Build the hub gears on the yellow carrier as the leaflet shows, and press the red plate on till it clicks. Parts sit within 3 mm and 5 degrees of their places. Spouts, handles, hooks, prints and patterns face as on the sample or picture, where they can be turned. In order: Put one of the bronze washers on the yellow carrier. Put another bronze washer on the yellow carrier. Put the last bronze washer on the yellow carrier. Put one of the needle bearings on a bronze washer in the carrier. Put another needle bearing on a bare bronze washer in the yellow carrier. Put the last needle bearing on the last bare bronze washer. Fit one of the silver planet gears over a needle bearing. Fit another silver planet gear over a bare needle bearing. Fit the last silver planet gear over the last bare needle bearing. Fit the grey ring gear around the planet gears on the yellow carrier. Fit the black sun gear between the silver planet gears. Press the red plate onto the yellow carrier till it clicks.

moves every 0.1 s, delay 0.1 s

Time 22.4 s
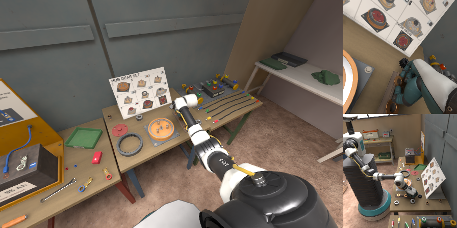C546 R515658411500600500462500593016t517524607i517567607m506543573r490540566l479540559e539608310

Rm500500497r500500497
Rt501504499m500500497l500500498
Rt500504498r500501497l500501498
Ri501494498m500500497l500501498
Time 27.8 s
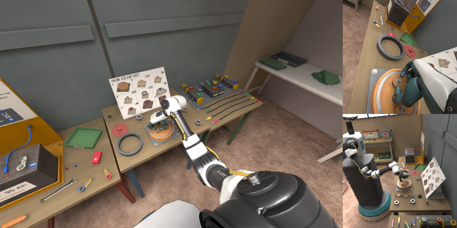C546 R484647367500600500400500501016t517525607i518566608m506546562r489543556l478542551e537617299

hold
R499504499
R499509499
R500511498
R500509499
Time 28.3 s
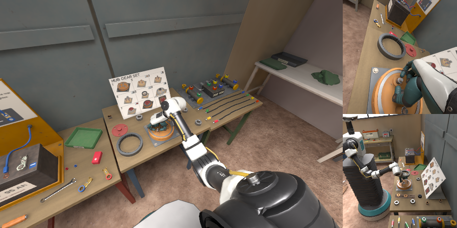C546 R484650367500600500400500501016t517525607i518566608m506546562r489543556l478542551e537617298

R500507499
R499504499
hold
hold
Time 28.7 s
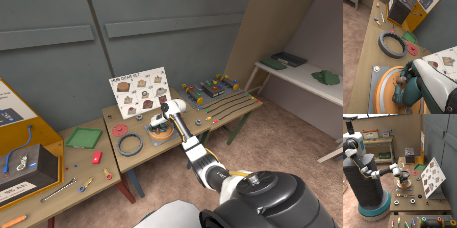C546 R484653367500600500400500501016t517525607i518566608m506546562r489543556l478542551e537617297

Rt500504499i501493497
Rt500501499i500498499
Rt500499500i500501500
Rt500497500i500503500
Rt500494501i500506500
Rt499493500i499509500m500499505r500499502l501498502
Rt499496499i499506500m500499506r500498506l501498505
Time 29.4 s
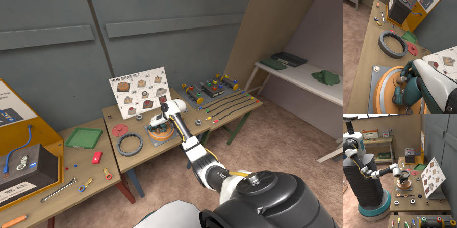C546 R484653367500600500400500501020t517522607i517569608m506546562r489543556l478542551e536618297

Rm500500506r500499504l501499504
R500497499i499502500m500500506l500499503
R500490499i499502500m500499505r500500502l500500502
R500481499m500499504
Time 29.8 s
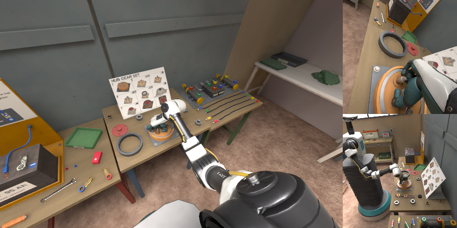C546 R484653367500600500400500501026t516518606i516574608m506545569r490541561l478540555e537618297

R503468502500503500500m500499503l501500502
R508461505500507500500r500500502
R514469510500513500500i500499500r500500502l501500502
R519484513500517500500r500500502
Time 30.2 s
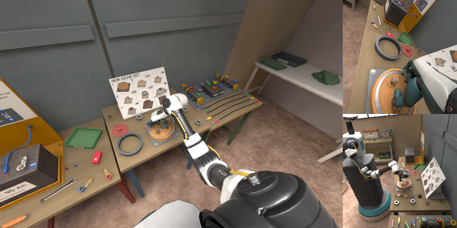C546 R485644368500600500400500504026t516518606i516576608m506543574r490541563l478539557e539616300

R521495515500519500500l500500502
R521498516500520500500r500499501
R521499515500520500500
R521499515501519500500r500499501
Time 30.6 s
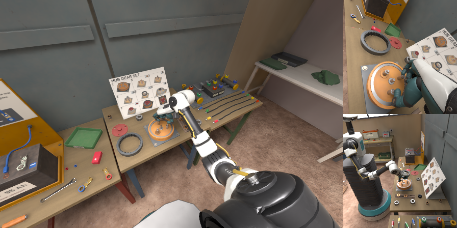C546 R494638375500600499405500531026t516518606i516575608m506543574r490541565l478539560e547614301

R521499515501519500500
R521499516500520500500
R521499516500520500500
R521499515500520500500
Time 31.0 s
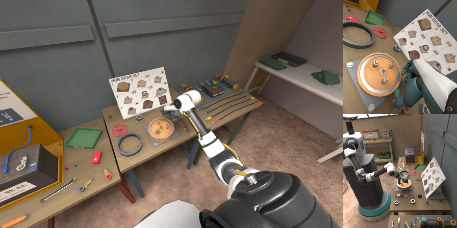C546 R503638382499600500417500556026t516518606i516575608m506543574r490540566l478539560e554613300

R522499515500520499500
R521499515500519499500
R521499516501519500500
R521500516501519500500
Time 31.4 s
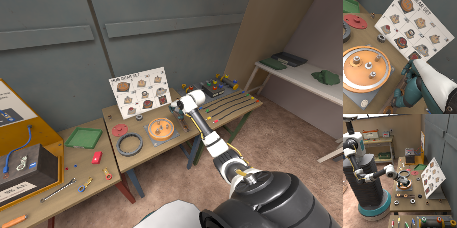C546 R512639388500600499436500577026t516518606i516575608m506543574r490540566l478539560e557612300

R521506515500520499500
R518512513500518499500
R512518509500513500500
R507519504501507500500
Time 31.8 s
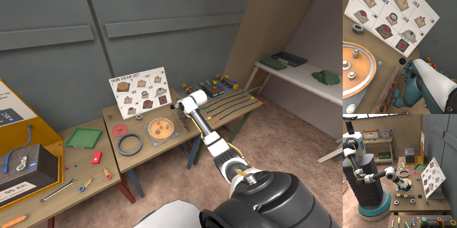C546 R520642395500600499460500591026t516518606i516575608m506543574r490540566l478539560e557612300

R503513501
R500504499
hold
hold
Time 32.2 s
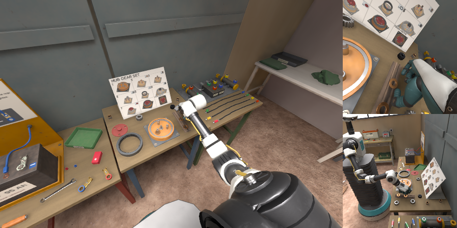C546 R522648397499600500465500594026t516518606i516575608m506543574r490540566l478539560e556613299

hold
R500504500500499500500
R500509502500498500500
R500514502500498500500
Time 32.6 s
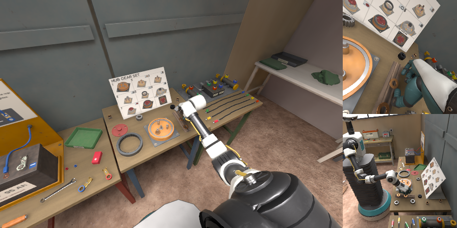C546 R522649397500600500464500593026t516518606i516575608m506543574r490540566l478539560e556614299

R500514501500498500500
R500514500
R499511499
R499507499
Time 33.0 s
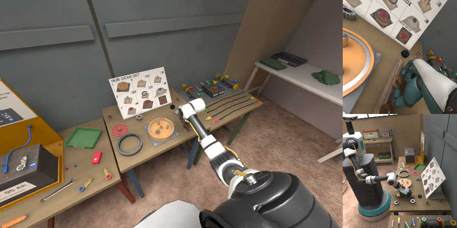C546 R522656398500600499462500593026t516518606i516575608m506543574r490540566l478539560e554614299

R500503499
R500500499
hold
hold
hold
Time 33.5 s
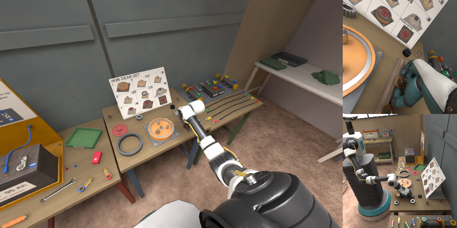C546 R522658398500600500462500593026t516518606i516575607m506543574r490540566l478539560e553615299

hold
Ri500501500
R500499498
hold
R500499499
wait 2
Rt501505500i501495501
Rt501512500i501489501
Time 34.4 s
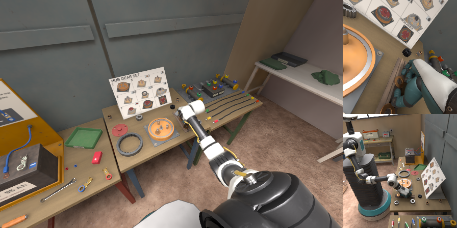C546 R522658398500600500462500593026t516518606i516575607m506543574r490540566l478539560e553615299

Rt501511500i501488500
Ri501489500
Rt499498500i500499499
Rt500498499i501496498m500500498r500500498l501500498
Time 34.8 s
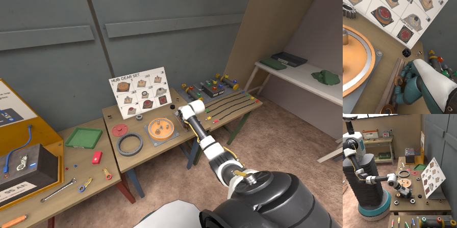C546 R522657398499600500462500593015t517525607i517567609m506543574r490540566l478539560e553615299

Rm500500497r500500497
Rt501503499i501495499m500500497l501500497
Rt500504499m500500497r500500497
Rm500500497r500501498l500500498
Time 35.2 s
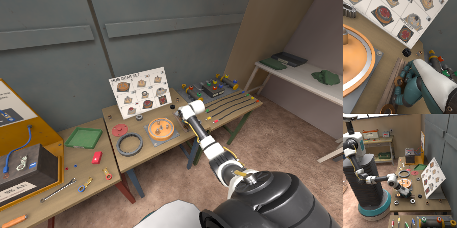C546 R522658398500600500462500593016t517524606i518566608m506543572r490540563l479539557e553615299

Rr500501498l500501498
hold
hold
R500498499
R500495499
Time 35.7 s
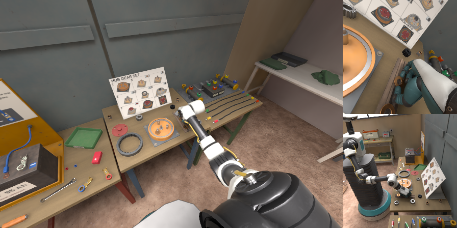C546 R522658398500600500462500593015t517525607i517567608m506543569r490541561l479540555e553615299

R500491499
R499486499i501494497m500501499r500501499l500500499
R499483499
R499482499t500505498i501491497m500500497r500501498l500501498
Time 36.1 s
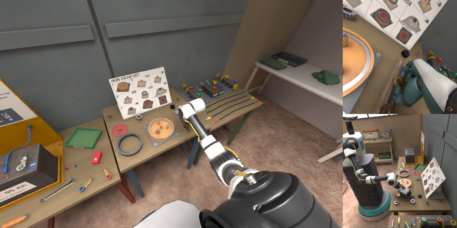C546 R522654398500600500462500593015t517525607i517567608m506544568r490541560l478540555e554614299

R500483499
R500485499m500500497r500501497l500501498
R500490499t499503498i501494497
hold
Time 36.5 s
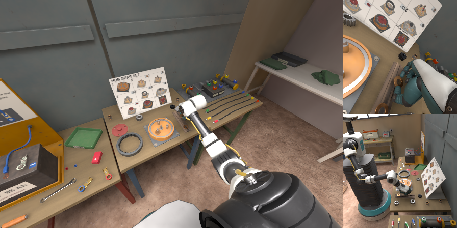C546 R522649398500600500462500593015t518525607i517566609m506544565r490542558l478541553e556613300

hold
R499487498
R497477496500502500500
R492470491501508500500
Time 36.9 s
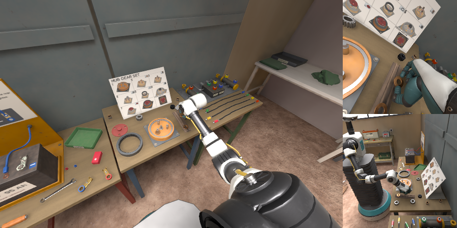C546 R522646397500600500463500593015t518525607i517567609m506544565r490542557l478541552e556613300

R487473485500513500500
R482480481500517500500i501493497r500500501
R481489480500519500500t499504498r499500500
R481495480500519499500t499505498i501492497m500501499r500500499
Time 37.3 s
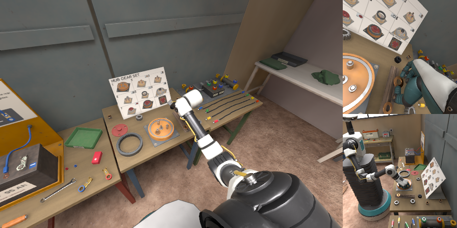C546 R517637392499600500481499598015t518525607i517567609m506544565r490542558l478541552e552615299

R481496480499519499500i502491496l501500499
R481496480499519500500t500507497i502490496m500501498r500501499
R481496480500519500500i502489495
R481496479500519500500t500506497i502491496
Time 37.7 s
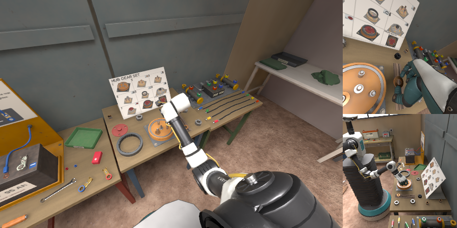C546 R509636384499600500509500600016t517525607i517566609m506545563r490543557l479541551e537620293

R481496479500519500500t499505497i501491496r500500499
R482500480500519499500t499506497
R483506482500517499500t499507497i501490496l500501500
R488514487499512499500
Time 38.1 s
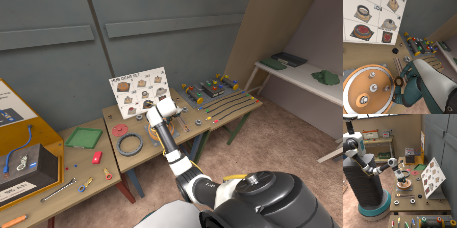C546 R502636376500600500536500593016t518525607i517566609m506545563r490543556l479541551e522622286

R494518493500506500500
R498513496500502500500t500506497i502491496
Rt499503498i501493497
Ri501494497m500499501r500500501l500499501
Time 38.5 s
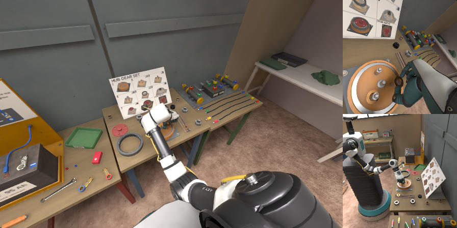C546 R499642374500600500543500590016t517525607i517566609m506545563r490543556l478542551e517623282

Rm500499502
hold
Rr500500501
R500499500
R500502500
R500505500
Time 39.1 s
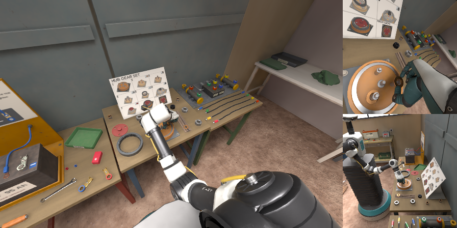C546 R499642374500600500543500590015t517525607i517566609m506544565r490543557l478541552e517623282

R501506499
R500506499
R500505499
R500504499
